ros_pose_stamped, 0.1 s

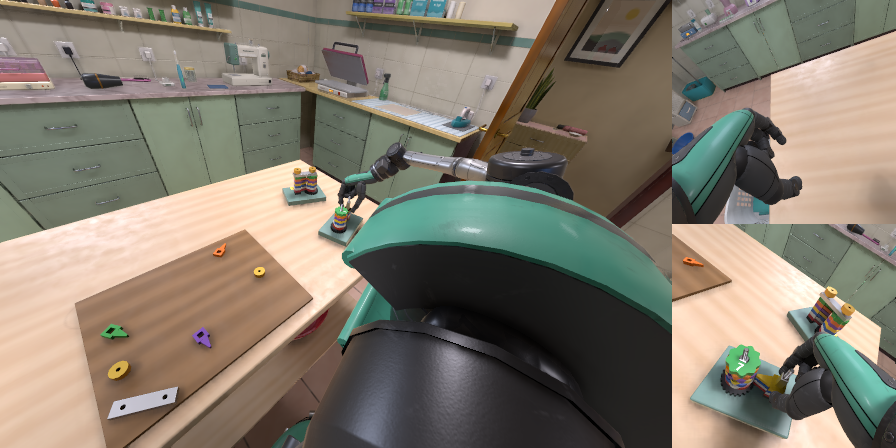R 322 -651 874, -1 26 -97, 100 3 0, 13, tips 15 27 125, 15 66 125, 6 44 68, -10 42 60, -22 40 55. L 550 303 1001, 0 -26 -97, -100 0 0, 31, tips 15 -15 124, 15 -79 125, 6 -44 74, -10 -40 66, -21 -39 60. Base. Head -61 36. Camera 102 -77 1295, 31 -71 -63, -87 -49 12
right_pose: {position: {x: 0.3219, y: -0.6511, z: 0.8745}, orientation: {x: -0.691, y: -0.711, z: -0.091, w: 0.095}}
right_gripper: {position: 0.0127}
right_thumb: {thumb_x: 0.0146, thumb_y: 0.0272, thumb_z: 0.1250}
right_index: {index_x: 0.0154, index_y: 0.0656, index_z: 0.1254}
right_middle: {middle_x: 0.0060, middle_y: 0.0443, middle_z: 0.0681}
right_ring: {ring_x: -0.0096, ring_y: 0.0417, ring_z: 0.0598}
right_little: {little_x: -0.0218, little_y: 0.0403, little_z: 0.0548}
left_pose: {position: {x: 0.5496, y: 0.3026, z: 1.0006}, orientation: {x: 0.702, y: -0.701, z: 0.092, w: 0.091}}
left_gripper: {position: 0.0309}
left_thumb: {thumb_x: 0.0147, thumb_y: -0.0152, thumb_z: 0.1241}
left_index: {index_x: 0.0153, index_y: -0.0785, index_z: 0.1250}
left_middle: {middle_x: 0.0063, middle_y: -0.0435, middle_z: 0.0743}
left_ring: {ring_x: -0.0096, ring_y: -0.0404, ring_z: 0.0655}
left_little: {little_x: -0.0212, little_y: -0.0393, little_z: 0.0595}
base: {forward: 0.0000, left: 0.0000, turn_left: 0.000}
head: {pan: -1.063, tilt: 0.624}

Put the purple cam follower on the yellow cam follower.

right_pose: {position: {x: 0.3217, y: -0.6511, z: 0.8745}, orientation: {x: -0.691, y: -0.710, z: -0.091, w: 0.095}}
right_gripper: {position: 0.0181}
right_thumb: {thumb_x: 0.0147, thumb_y: 0.0242, thumb_z: 0.1250}
right_index: {index_x: 0.0148, index_y: 0.0683, index_z: 0.1253}
right_middle: {middle_x: 0.0060, middle_y: 0.0443, middle_z: 0.0701}
right_ring: {ring_x: -0.0096, ring_y: 0.0408, ring_z: 0.0623}
right_little: {little_x: -0.0218, little_y: 0.0403, little_z: 0.0568}
left_pose: {position: {x: 0.5496, y: 0.3027, z: 1.0006}, orientation: {x: 0.702, y: -0.701, z: 0.092, w: 0.091}}
left_gripper: {position: 0.0312}
left_middle: {middle_x: 0.0063, middle_y: -0.0435, middle_z: 0.0744}
left_ring: {ring_x: -0.0096, ring_y: -0.0405, ring_z: 0.0656}
left_little: {little_x: -0.0212, little_y: -0.0395, little_z: 0.0593}
base: {forward: 0.0000, left: -0.0001, turn_left: 0.000}
head: {pan: -1.060, tilt: 0.623}
